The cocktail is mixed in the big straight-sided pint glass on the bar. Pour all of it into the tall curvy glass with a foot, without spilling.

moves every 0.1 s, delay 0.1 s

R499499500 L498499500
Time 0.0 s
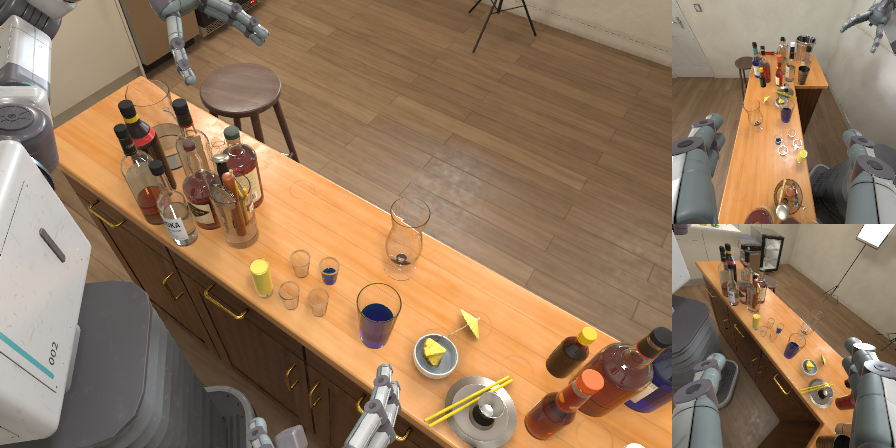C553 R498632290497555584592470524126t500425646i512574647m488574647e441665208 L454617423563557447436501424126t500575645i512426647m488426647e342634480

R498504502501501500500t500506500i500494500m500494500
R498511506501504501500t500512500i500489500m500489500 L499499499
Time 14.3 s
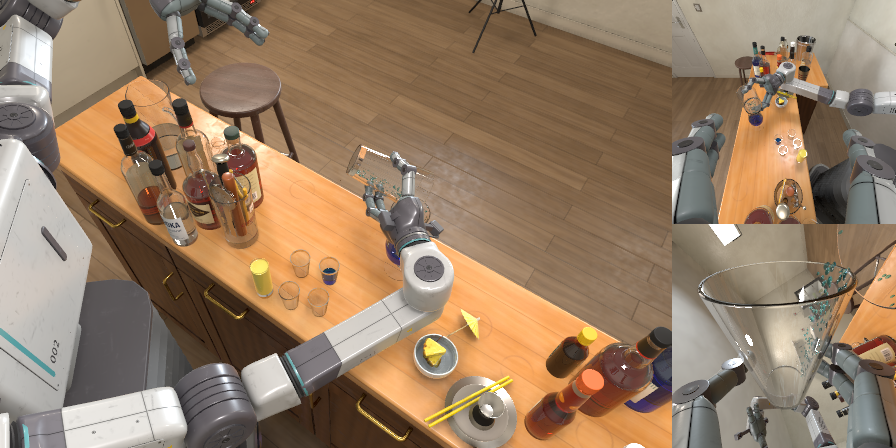C553 R522670408475502597458590488064t500459645i512540646m488539646e456684304 L454617424563557447435500424126t500575645i512426647m488426647e342634480

hold
hold
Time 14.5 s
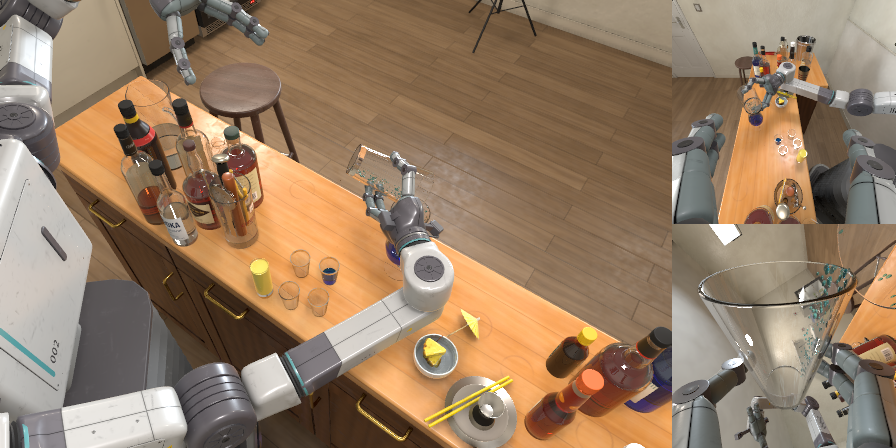C553 R522670408475502597458590488064t500459645i512540646m488539646e456684304 L454617424563557447435500424126t500575645i512426647m488426647e342634480

hold
hold
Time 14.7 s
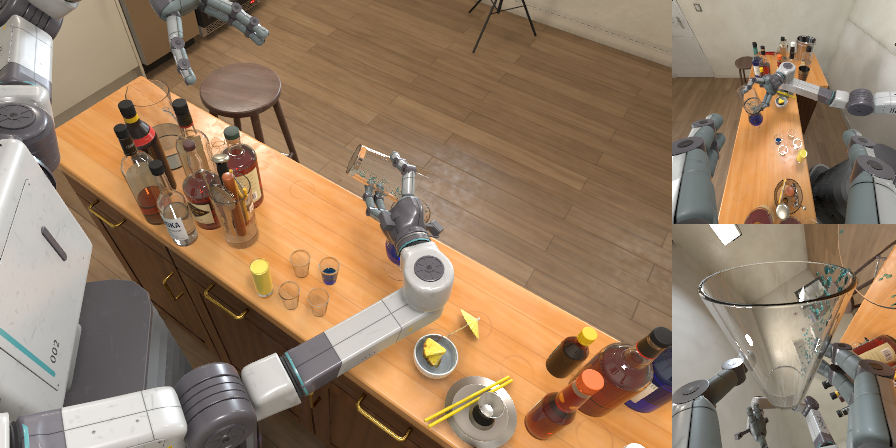C553 R522670408475502597458590488064t500459645i512540646m488539646e456684304 L454617424563557447435500424126t500575645i512426647m488426647e342634480

hold
hold
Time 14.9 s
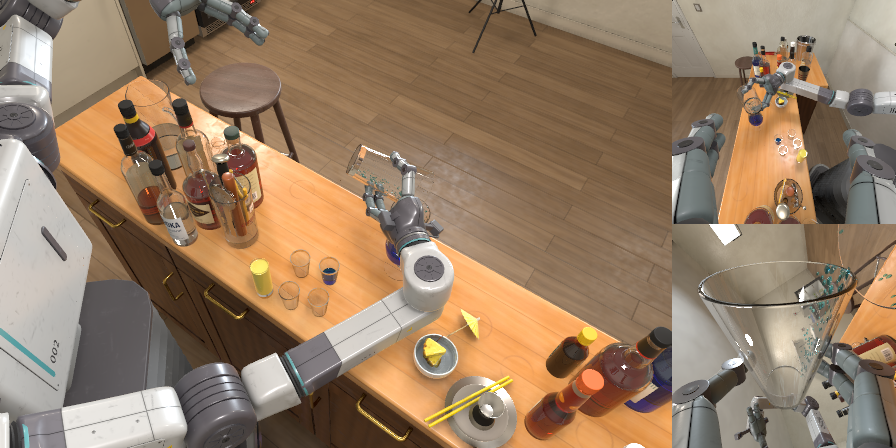C553 R522670408475502597458590488064t500459645i512540646m488539646e456684304 L454617424563557447435500424126t500575645i512426647m488426647e342634480

hold
R497499498499500497500
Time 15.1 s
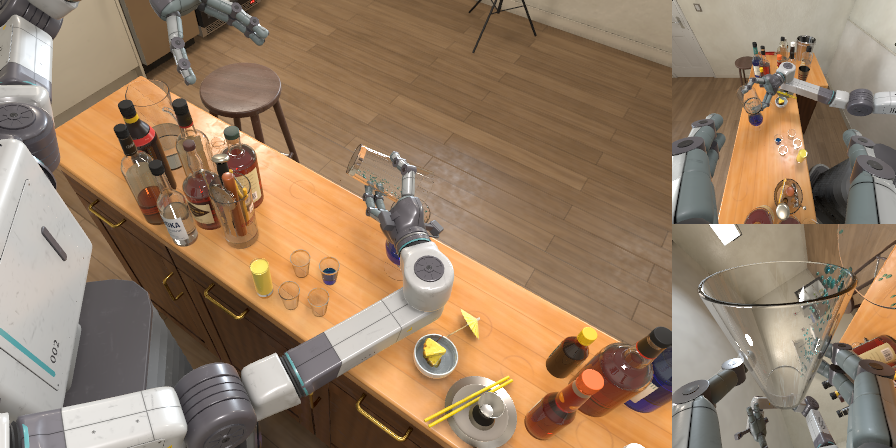C553 R522670408475502597458590488064t500459645i512540646m488539646e456684304 L454617424563557447435500424126t500575645i512426647m488426647e342634480

R495500499499500494500
R493502499498500490500e497503501
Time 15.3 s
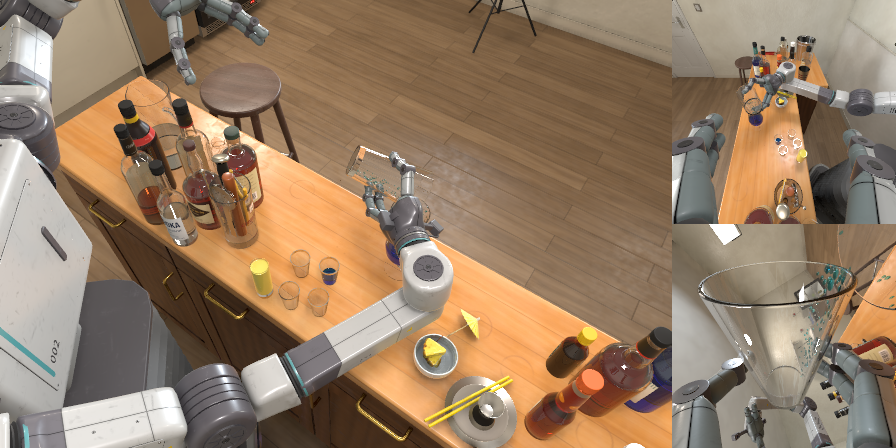C553 R521670408476504597462591487064t500459645i512540646m488539646e456685303 L454617424563557447435500424126t500575645i512426647m488426647e342634480

R490505500497500486500
R488507501496500483500
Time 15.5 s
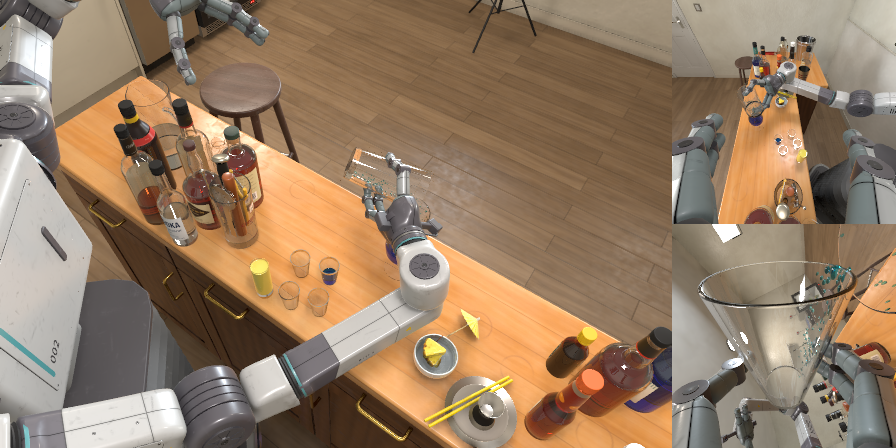C553 R520672408476508597471595485064t500459645i512540646m488539646e455686303 L454617424563557447435500424126t500575645i512426647m488426647e342634480

R488509501496500482500
R489509500496500481500
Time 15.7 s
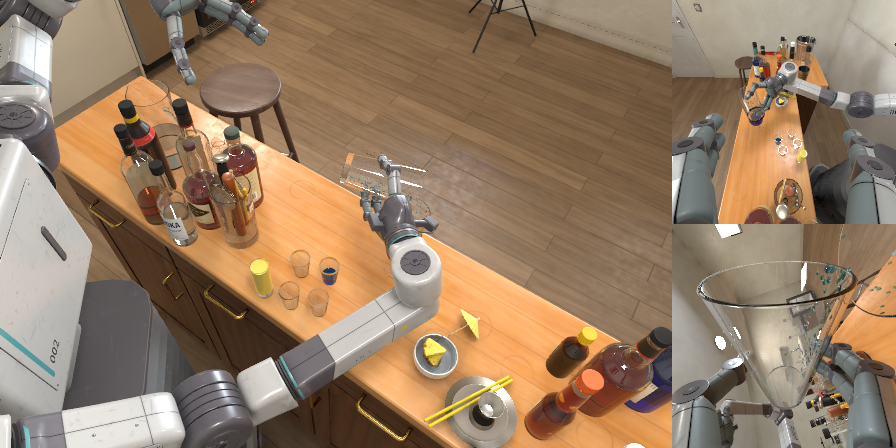C553 R517674409478514596484597482064t500459645i512540646m488539646e454689302 L454617424563557447435500424126t500575645i512426647m488426647e342634480

R490510500496500481500
R492509499496499482500
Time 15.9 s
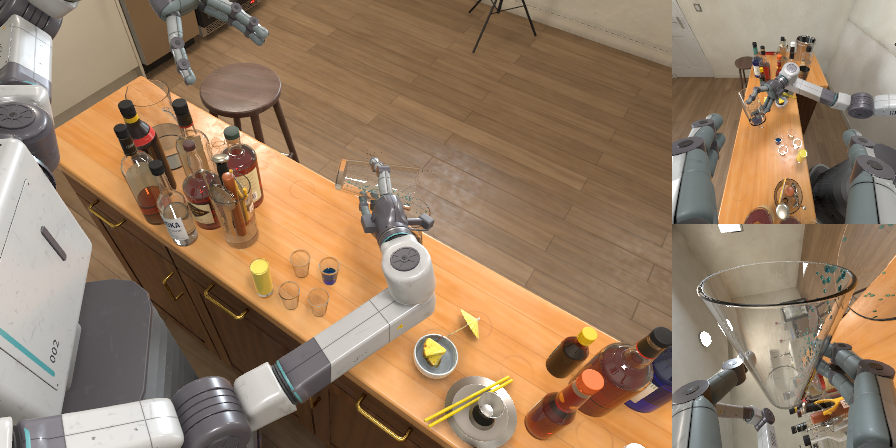C553 R515677409480520596498598479064t500459645i512540646m488539646e453691300 L454617424563557447435500424126t500575645i512426647m488426647e342634480

R493509499496499482500
R494507498497500482500
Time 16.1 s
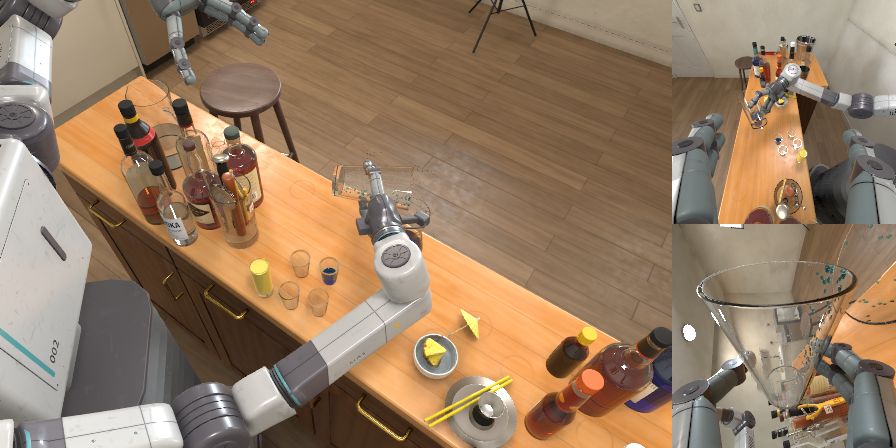C553 R514680409483525595511597476064t500459645i512540646m488539646e453692298 L454617424563557447435500424126t500575645i512426647m488426647e342634480

R495505495496500482500
R495503489496500482500
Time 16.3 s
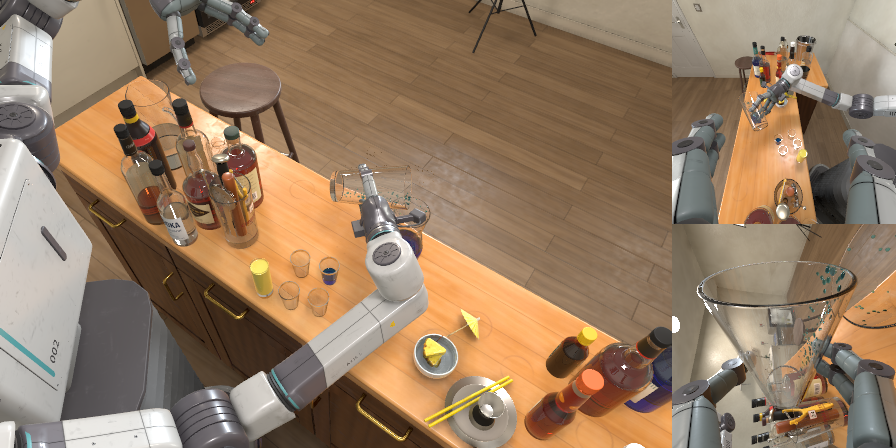C553 R513682408488531594527592473064t500459645i512540646m488539646e453694296 L454617424563557447435500424126t500575645i512426647m488426647e342634480

R495502483496500481500e497511485
R496503479496500482500
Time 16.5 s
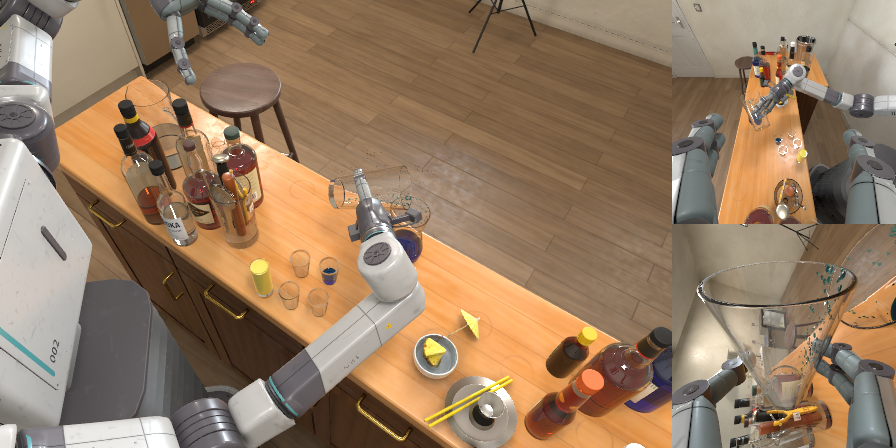C553 R513683406491534594536589471064t500459645i512540646m488539646e452696292 L454617424563557447435500424126t500575645i512426647m488426647e342634480

R497502477496500482500
R497503477496499482500
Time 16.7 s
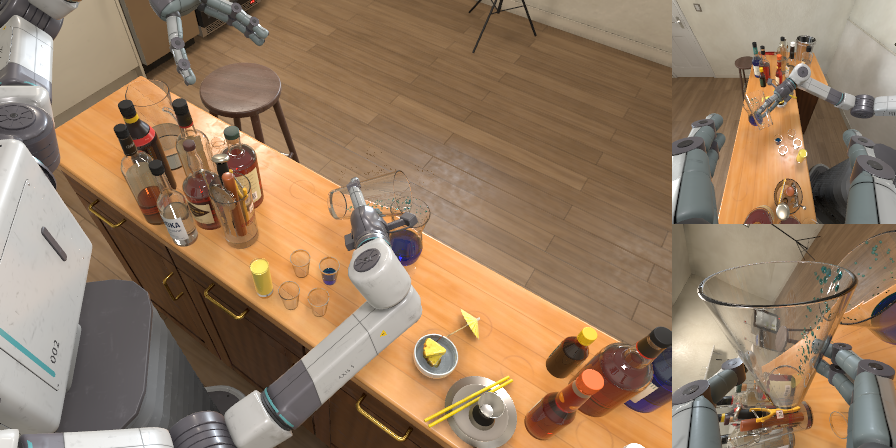C553 R513684401496538592548582468063t500459645i512540646m488539646e452698287 L454617424563557447435500424126t500575645i512426647m488426647e342634480

R498505478496500482500
R499507478496501482500t500536489
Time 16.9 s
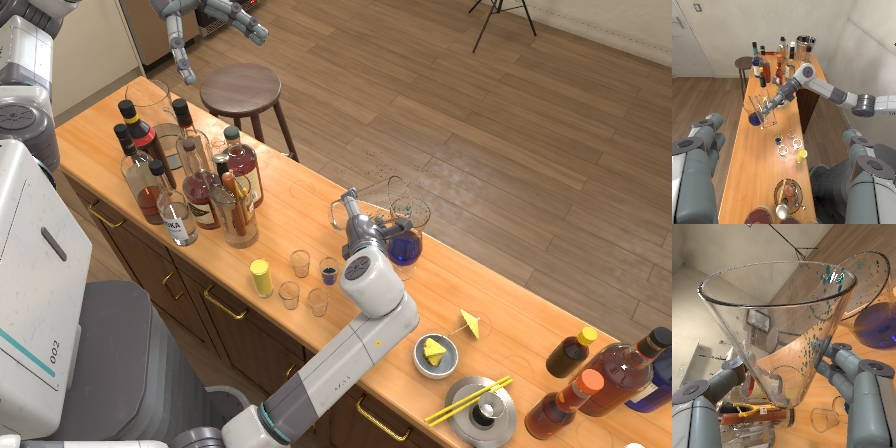C553 R513686395503541591561571465063t500459645i512540646m488539646e451700282 L454617424563557447435500424126t500575645i512426647m488426647e342634480

R500507477495501482500
R500509476495501482500
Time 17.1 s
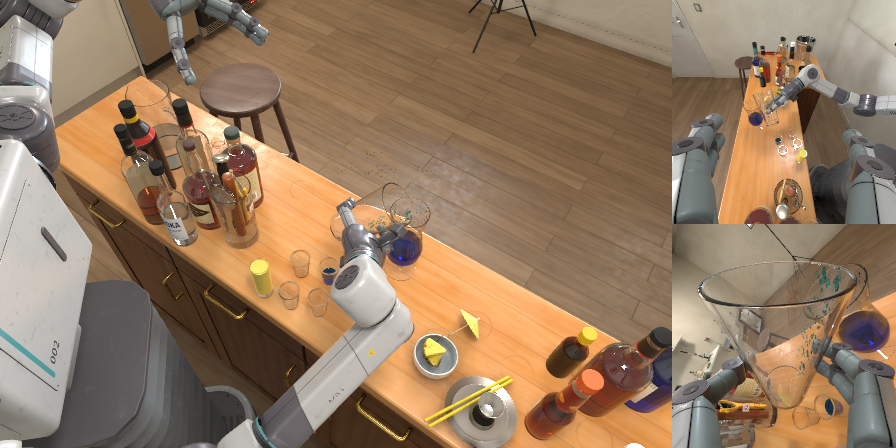C553 R513687392508543590567564463063t500459645i512540646m488539646e450702277 L454617424563557447435500424126t500575645i512426647m488426647e342634480

R500509476495502482500
R501512475494503482500e490509477
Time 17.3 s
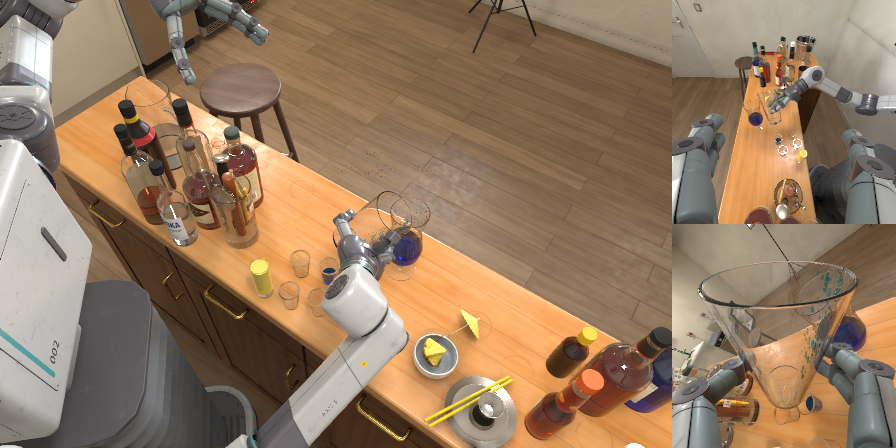C553 R514690387515545588575553460063t500459645i512540646m488539646e448704271 L454617424563557447435500424126t500575645i512426647m488426647e342634480

R501512476494503483500
R501515476495503483500
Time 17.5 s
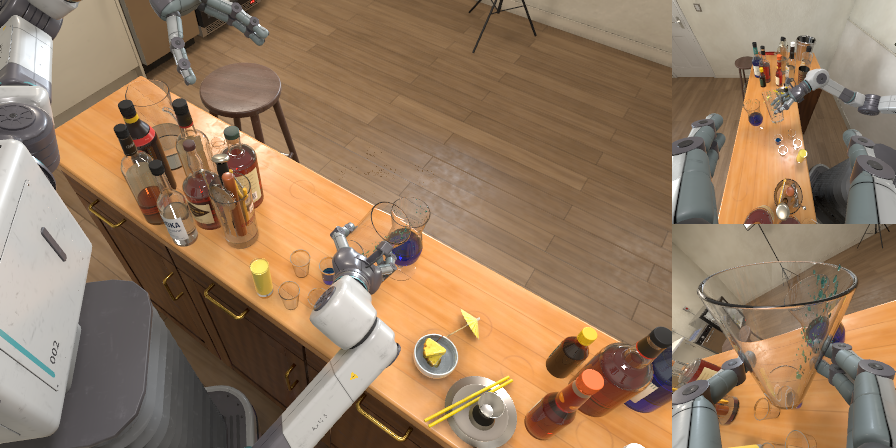C553 R514693382524546585580541456063t500459645i512540646m488539646e446706266 L454617424563557447435500424126t500575645i512426647m488426647e342634480

R502517475495504483500
R503521473495505483500
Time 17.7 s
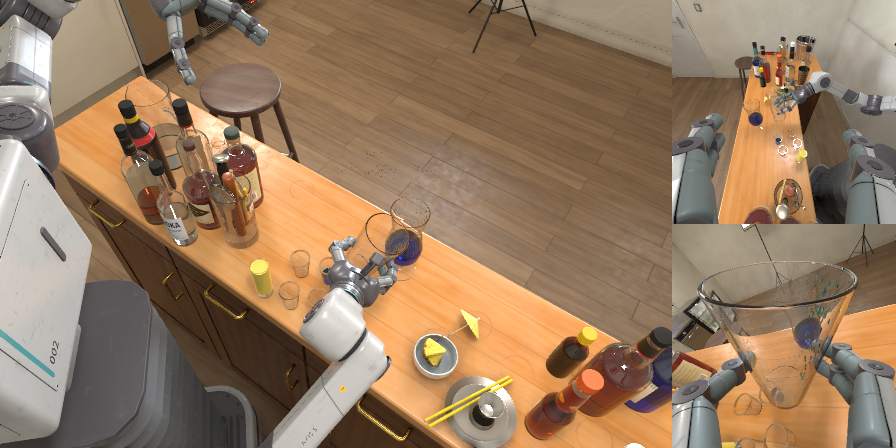C553 R516698376534546582583526451063t500459645i512540646m488539646e443708260 L454617424563557447435500424126t500575645i512426647m488426647e342634480

R503524472495506483500
R504531471496506484500
